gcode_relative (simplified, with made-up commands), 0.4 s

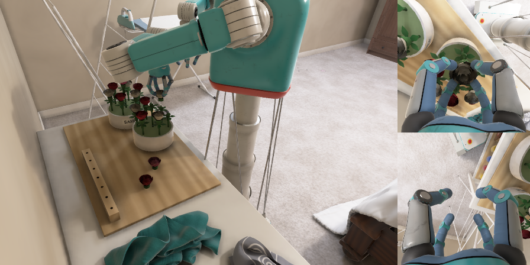R 303 -177 267, 0 1 -100, 93 36 0, 54, tips 0 -33 123, 34 0 123, 0 34 123, -33 0 123. L 349 31 215, 0 0 -100, -67 -75 0, 35, tips 0 24 122, 23 0 122, 0 -25 122, -25 0 122. Base. Camera -41 955 723, 19 -79 -58, -96 -26 4

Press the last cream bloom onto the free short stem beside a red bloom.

T1 G91 G1 X0.0 Y0.0 Z0.0 A0.0 B0.0 C0.0 S53.7
T2 G91 G1 X0.4 Y-0.2 Z-21.5 A0.0 B0.0 C0.0 S20.8
